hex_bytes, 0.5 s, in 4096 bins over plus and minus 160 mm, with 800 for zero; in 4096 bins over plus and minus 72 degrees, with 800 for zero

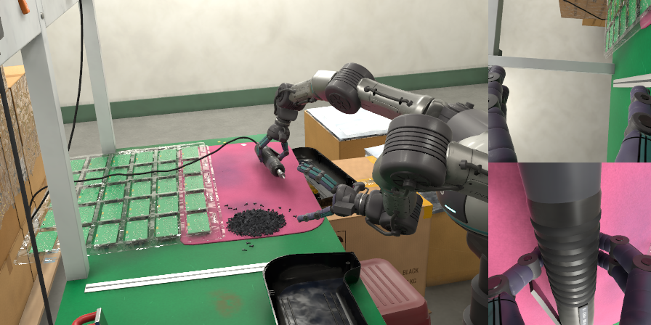R 28 561 1440, -37 93 0, -92 -36 -14, 28, tips 0 -20 95, 8 20 96, -8 20 96. L 76 450 980, -90 -5 44, -6 100 -1, 83, tips 0 50 96, 8 -49 97, -8 -49 97. Camera 609, -2 37 93, 100 6 0

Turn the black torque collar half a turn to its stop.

7F379490980180280DD61800800800800800800800800800800800800800800800000800800800800800800800800800
